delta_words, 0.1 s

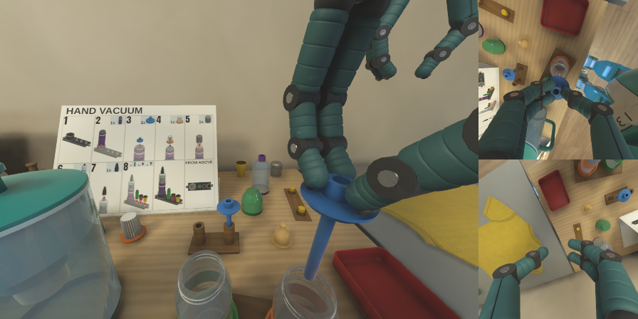R 248 -44 273, 0 100 0, -96 0 27, 30, tips 0 -24 145, 12 23 147, -12 23 147. L 65 42 86, -4 100 7, 30 8 -95, 7, tips 0 12 145, 12 -12 147, -12 -12 146. Base. Head -5 21. Camera 1063, 0 35 94, 100 0 0

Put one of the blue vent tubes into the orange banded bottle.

R right 0 open 1t500500500i500500500m500500500 L left 1 tipaway 0 close 7t500493497i500506498m500506498 B500500500
